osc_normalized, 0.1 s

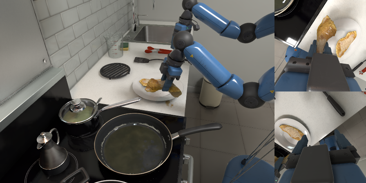R 696 -81 168, 14 3 -99, -25 -96 -6, 94. L 613 270 111, 26 4 -96, 70 -70 16, 26. Camera 319 929 585, 45 -68 -58, -84 -54 -2

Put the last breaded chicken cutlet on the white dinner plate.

[0.000, 0.000, 0.000, 0.000, 0.000, 0.000, -1.00, 0.094, -0.097, -0.032, 0.004, 0.076, -0.074, 0.53]
